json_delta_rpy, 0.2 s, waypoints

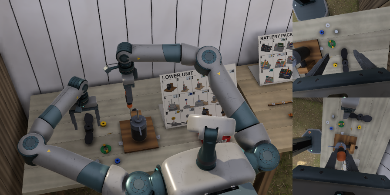R 569 160 1171, 0 0 -100, 100 -9 0, 29. L 590 374 1028, 0 0 -100, 9 100 0, 99. Camera -557 356 2287, 69 -17 -70, -27 -96 -3

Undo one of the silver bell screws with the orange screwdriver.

{"right": {"position": {"x": 0.7, "y": 0.9, "z": 0.7}, "rotation": {"roll": -0.1, "pitch": 0.1, "yaw": -36.3}, "grip": 0.00}, "left": {"position": {"x": 0.4, "y": 0.0, "z": -0.3}}}
